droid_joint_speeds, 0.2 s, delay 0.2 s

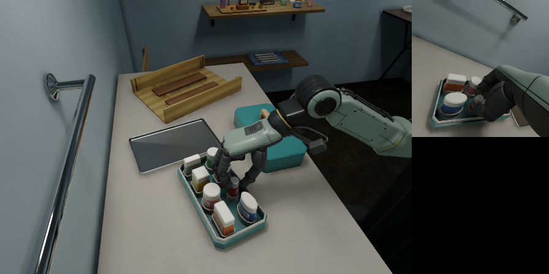R joints 6 2 117 4 -75 9, 606 -17 73, 15 14 -98, 97 -21 12, 21, tips 18 35 148, 31 74 150, 8 75 149, -13 51 68. Torso joints 634. Base. Camera 739 336 553, -13 -73 -67, -99 17 0

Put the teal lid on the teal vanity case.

[0.00, 0.06, 0.11, 0.00, -0.18, 0.01, 0.79, 0.002, 0.000, 0.005, 0.000, 0.005, 0.000, 0.000, 0.000, 0.000, 0.000, -0.009, 0.030, 0.000, 0.000, 0.000, 0.00]
